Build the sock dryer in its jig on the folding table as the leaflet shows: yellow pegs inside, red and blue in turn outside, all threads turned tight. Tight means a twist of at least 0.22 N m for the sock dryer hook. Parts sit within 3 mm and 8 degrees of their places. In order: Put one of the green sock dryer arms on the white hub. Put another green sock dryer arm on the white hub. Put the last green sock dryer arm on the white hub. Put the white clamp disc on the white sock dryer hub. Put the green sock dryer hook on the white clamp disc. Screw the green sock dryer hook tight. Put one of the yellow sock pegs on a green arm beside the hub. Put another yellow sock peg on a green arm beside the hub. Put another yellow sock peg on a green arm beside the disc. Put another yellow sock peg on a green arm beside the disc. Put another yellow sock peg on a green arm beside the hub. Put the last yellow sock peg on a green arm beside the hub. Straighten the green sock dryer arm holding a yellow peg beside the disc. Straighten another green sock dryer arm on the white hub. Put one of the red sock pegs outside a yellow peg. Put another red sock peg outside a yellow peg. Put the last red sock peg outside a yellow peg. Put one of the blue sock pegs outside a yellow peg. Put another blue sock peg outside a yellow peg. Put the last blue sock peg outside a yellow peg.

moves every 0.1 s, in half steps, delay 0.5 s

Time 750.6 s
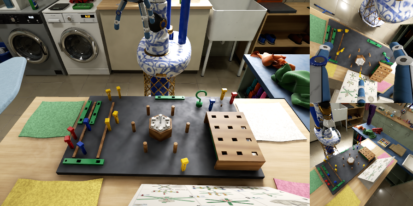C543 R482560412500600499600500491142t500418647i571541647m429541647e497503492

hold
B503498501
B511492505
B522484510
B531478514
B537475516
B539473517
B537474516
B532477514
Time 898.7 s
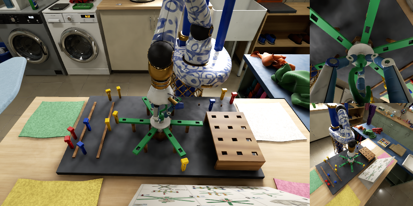C543 R500624360500600499400500493023t500480646i517509647m483509646e522523428

R501502498500614500500
R501502498500612500500t500511495m512489493e521500490
R501502498500596500500
R498502499502574501500t500509496i486496494m511490494
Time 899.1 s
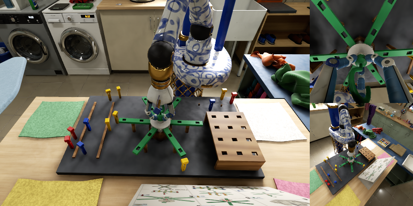C543 R500624360500600499427501569023t500480646i517510647m483509647e527522426

R498500499502546501500t500504499i493499498m504494498
R498498499t500499500i499501500m499499500
Ri499502500m497498500
R498498499t500498500i500503500m497498500
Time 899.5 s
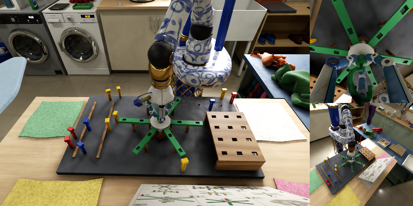C543 R501624360501600499500501600023t500480646i518508647m484512647e532522424

Rt500498500i501503500m497498500
Rt500496500i503503500m497500500
Rt500498500m497501500
hold
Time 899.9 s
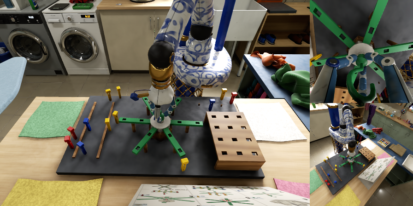C543 R501624360501600499527500596026t500479646i520507647m484515647e535522422

R500500500500494500500t500499500i501502500m498500500
R500500500500474500500
R500500500500446500500
R500498500498416499500m499499499
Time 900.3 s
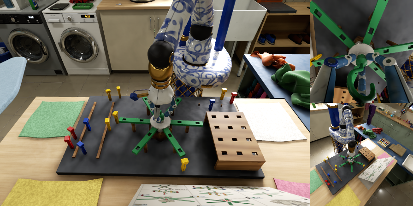C543 R501624360501600499527500596032t500476646i521510647m480513647e535522422

R500498500498396499500e474498516
R499500502500388500500
R499500502500384500500
R500500500500384500500
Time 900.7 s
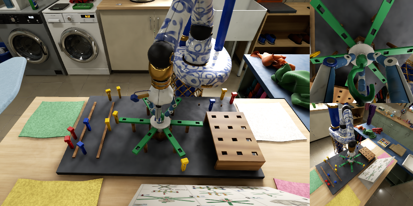C543 R501624360501600500514500599035t500475646i523512647m478514647e534522423

R500500500500386500500
R500500500500386500500e471502513
R500500500500392500500t500503500i495498499m503499500
R500500500501414498500t500504500i494497499m504498500
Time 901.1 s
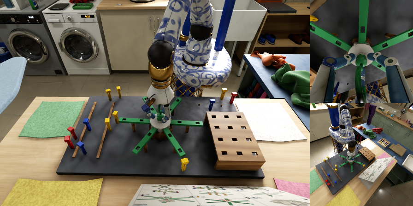C543 R501624360500600499442501582036t500474646i523513647m477513646e530522425

R500500500501440498500t500504500
R500498500500470500500t500504500i496498500m504498500
Rt500499500i501500500m503498500
Ri501500500m504498500
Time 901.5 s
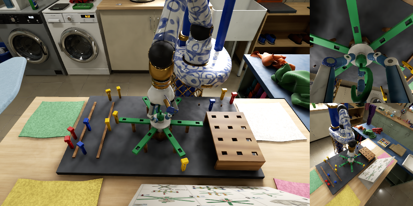C543 R501624360500600499401500512036t500475646i523513647m477513646e525522427

R500500500500500500500t500504499i496497498m503498499
R500500500498504499500t500508497i490494496m507496496
R501500498498522499500t500509497i489494495m508495495
R500502500500544500500t500510496i488493494m511493494
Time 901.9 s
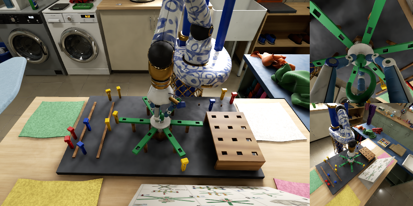C543 R500624360500600500403500475027t500478647i518511647m481511646e522523428

R500502500500566500500t500511495i486492493m512492493
R500502500500584500500t500512495i484493492m512490493
R500502500500590500500t500513494i482494491m512487492e515500492
R501502498500586500500t500515493i478496490m511483491
R499502497500570500500t500516493i476497489m511481491
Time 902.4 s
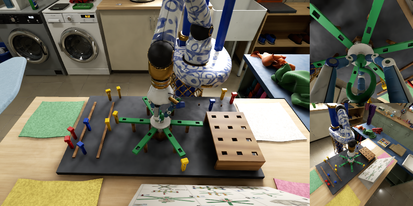C543 R500624360500600499402500478024t500479646i517510646m483510646e522523428

R499500497502550501500m509479491
R502500501502526501500i478501491m509476491
R502500501500510500500i478503491m508474490
hold
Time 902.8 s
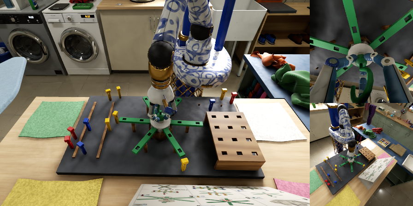C543 R501624360500600499407501536023t500480646i519505646m488514645e526522427

Ri478506491m507472490
R504500502t500510496i486502495m509485494
Rt500502499i497501499m501496499
Rt500499500i501500500m499500500
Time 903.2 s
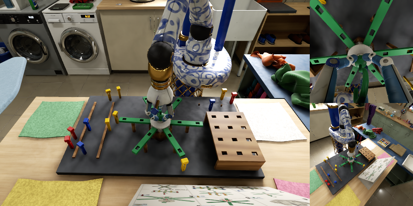C543 R500624360500600499425501566021t500481646i516502645m488517645e528522425

Rt500498500i501501500m498500500
Rt500498500i500502500m497499500
Rt500498500i501502500m497500501
Rt500497500i502503500m495500501
Rt500498500i502503499m496500500
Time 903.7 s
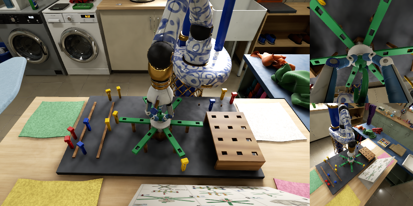C543 R500624360500600499426501568022t500481646i517502645m489518645e528522426

hold
Ri502503500m499499500
R500498500500494500500t500499500i502505501m497496501
R500496500500476500500t500498500i501506501m496495501
R500496500500460500500t500503500i497503501m498494501
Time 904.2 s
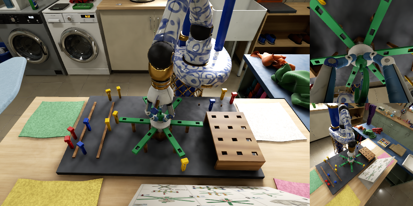C543 R501624360500600499427501568029t500477646i520504645m485519645e528522426

R500498500500454500500i497501501m501495500
R499498502500458500500i497500501m502496501
R500500500500476500500t500504500i496499500m503497500
Rt500499500i496498500m499500500
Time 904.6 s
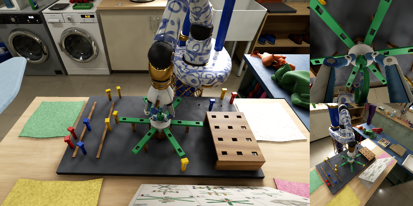C543 R501624360501600499426501567032t500476646i522507645m482518645e528522426

Ri496498500
Rt500502499i499499499m504498498
Rt500507498i494496497m509495497
Rm510495497
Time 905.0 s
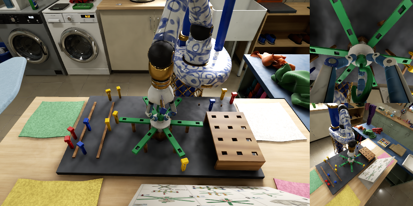C543 R501624360500600499409501542029t500478646i519511646m480512647e526522427

R500500500500510500500t500509497i489494495m512494495
R500500500500526500500t500511495i486492492m516492492
R500500500500546500500t500513494i483491491m518490491
R500500500500562500500m516489491e507498495
R498502499500562500500i482493491
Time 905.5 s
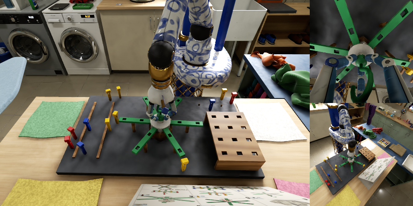C543 R501624360500600499408501539025t500479646i517510646m481510646e526522427

R500502500500550500500i481496491m513486492
R500500500500530500500t500513494i479498490m514483490
R500500500t500515493i476499489m515480489
Rt500517492i474499487m516477487
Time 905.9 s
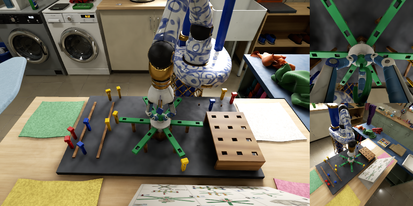C543 R501624360501600499420501559023t500481646i517507646m484512646e527522426

Ri473499487
Rt500515492i476496487m517480487
Rt500507497i490498496m508492496
Rt500499500i500500501m500500501
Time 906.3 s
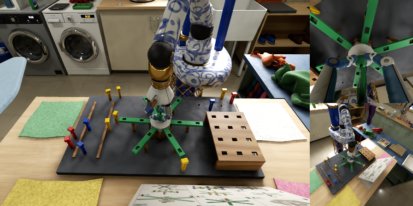C543 R501624360501600499441501581022t500481645i518503645m486515645e529522425

Rt500499500i501501500m499500500
Rt500498500i501502500m498500500
Ri501502499m498500499
Rt500496500i502503500m496501500
Rt500490500i509510500m488502500
Rt500490501i509510501m488501501
Rt500492501i507509501m491500501
Ri503505501
hold
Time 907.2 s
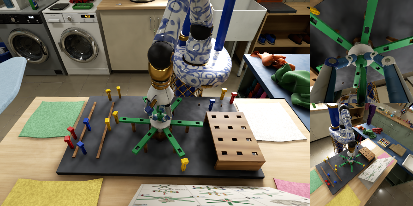C543 R501624360501600499441501581027t500479646i520504645m484517646e529522425

hold
R500496500500490500500
R500490500500474500500
R500480500500456500500
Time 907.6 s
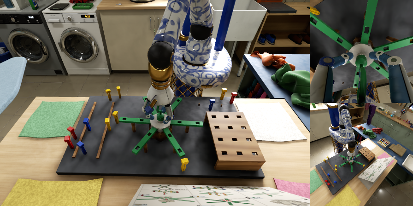C543 R501624360501600499441501581048t500468647i528515646m473517646e529522425

R500470500500442500500
R499448497500454500500
R501424498500478500500
R500410500
R497408501t500502500i499500500m501499500
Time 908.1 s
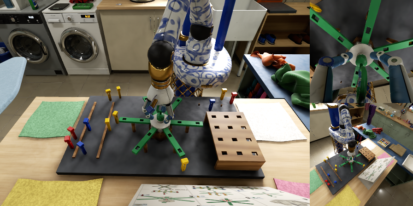C543 R501623360501600499434501576049t500467647i529516646m472517647e529522426

R484428510t500505500i496498500m504497500
R467458526t500505500
R445492542500502500500t500505500i496498500m504497500
R429518556t500505500i496498500m504497500
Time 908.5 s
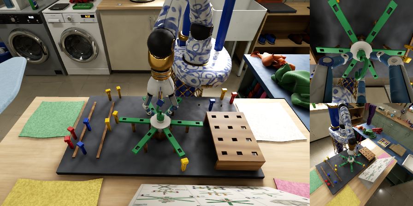C543 R501615360500600499415501553049t500467647i529516646m472517647e529519429

R419534563i496498500e469502522
R416540565500502500500t500503499i496498499m504497499e463506520
R416542565t500501500i499500500m501500500e465508516
R418542566502502501500i499499500e464510513
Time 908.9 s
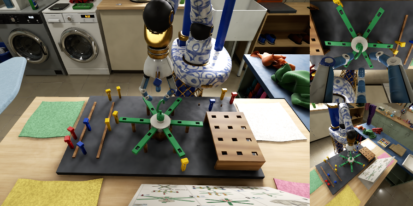C543 R498598362500600499415501552043t500471647i526515646m475515647e530515434

R417542568t500499500
R415542567
R417542568500502500500
R416542565
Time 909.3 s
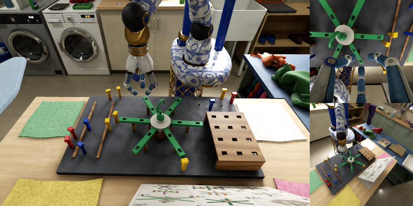C543 R484603373500600499415501553034t500476647i522513646m478512647e525516439

R418542566
R419542564499502502500
R430534555
R451526540
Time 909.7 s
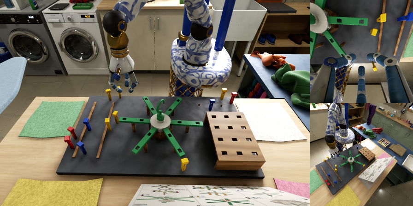C543 R463613389501600499416501554032t500476646i521512646m479512647e516518441

R474514521
R489506508
hold
hold
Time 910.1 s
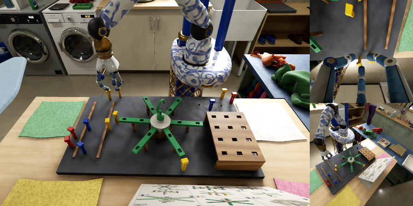C543 R446622403501600499417501555032t500476646i521512646m479512647e506524444

R503512499502498501500
R503526499502494501500
R503530499
R502526501
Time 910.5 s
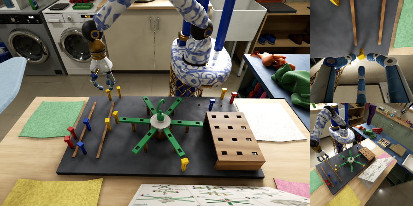C543 R439626408500600499417501555032t500476646i521512646m479512647e501527445

hold
R500504500
hold
Rt500504500i496498500m504497500
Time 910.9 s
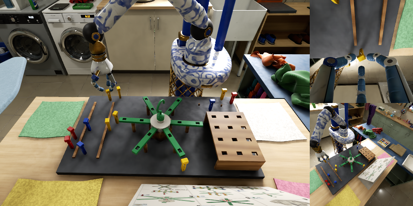C543 R439628408500600500416500554032t500476646i521512646m479512647e501528444

hold
Rt500504500i496498500m504497500
Rt500504500i496498500m505497500
Rt500504500i496498500
Rt500504500i496498500m505497500
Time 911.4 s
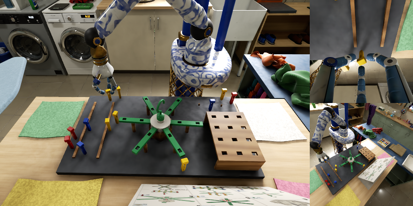C543 R439632408500600500415500553032t500476646i521512646m479512647e500529444

Rt500502500i498499500m501500500
Rt500502499i496498498m505497497
Rt500504498i494497497m507496496
hold
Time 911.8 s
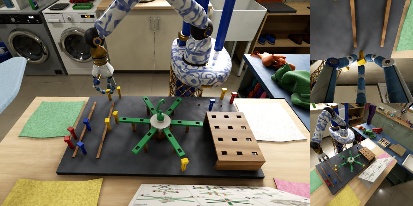C543 R439632408500600500415500553022t500481646i517509646m484509647e500529444

Rt500506498i493496497m507496497
hold
hold
R501480498m508495497
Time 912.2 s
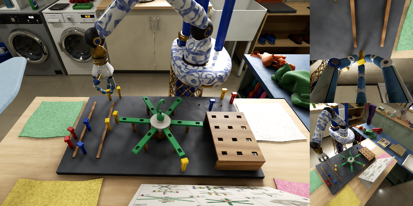C543 R439632408500600500415500553018t500483647i515509647m486508647e500529444

R502458496500498500500
R508436488500496500500
R514428476500492500500e521478508
R525432454500486500500
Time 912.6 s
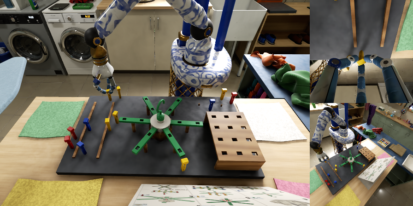C543 R439632408500600500415500553016t500483646i514508646m486508647e500529444

R536444437501480498500
R547462420501476498500
R554480411501472498500
R558494406501470498500
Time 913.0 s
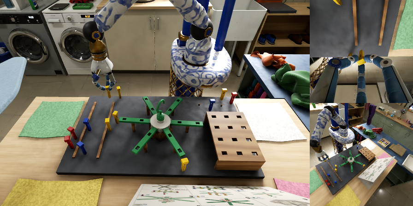C543 R439626408499600499415500552016t500483647i514508646m487508647e503526445

R559498404498470499500
R558500406498470499500
R558500406500468500500
R561500405500466500500
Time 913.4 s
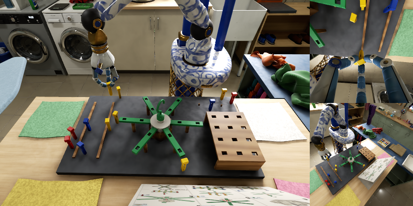C543 R445613397500600500409500542016t500483647i514508646m487508647e507523442

R564500407499464497500
R569500411499460497500
R573500416498456499500
R581500422498450499500e516522463
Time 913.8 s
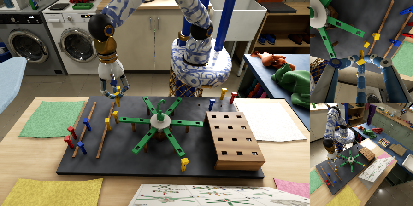C543 R459611375500600500402500519016t500483647i514508646m487508647e510526434

R586500436498444499500m507494496e517518470
R588500459498438499500e522500487
R591500483499434497500e524482501
R587500501499434497500
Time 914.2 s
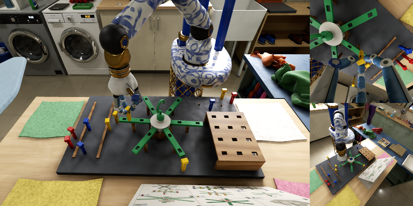C543 R473611356501600500400502492016t500483647i514508646m487508647e513532423

R579506508499438497500
R558512509499454497500
R537514507501470498500
R516510504501486498500
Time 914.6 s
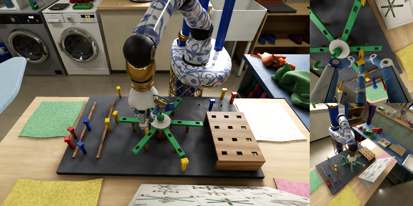C543 R491611342502600501411502454016t500483647i514508646m486507647e517535417

R504504500
hold
hold
hold
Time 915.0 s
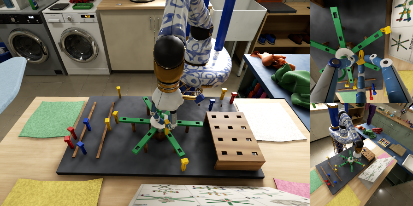C543 R507613343502600501439502421016t500483647i514508646m486507647e521530420

R500506500501498503500
R501516498504496506500
R503526499
R502536501
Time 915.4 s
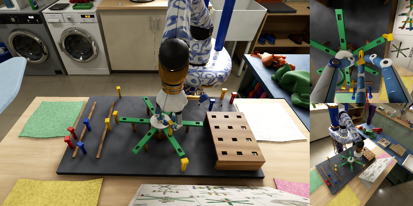C543 R509614343502600501444502417016t500483647i514508646m486507647e522530420

R501548503
R500556500
R500546500
R499530502t500505498i496498498m506496497
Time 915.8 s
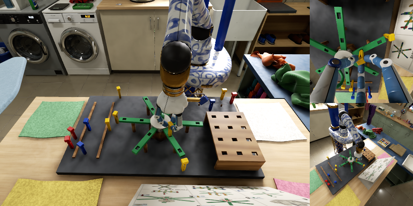C543 R509616343500600502445502416016t500483647i514508646m486507647e522531419

R501514503t500502499i499499499m502499499
Rt500499500i501500500m499500500
Rt500498500i501501500m499500500
Rt500498500i502501500m499501500
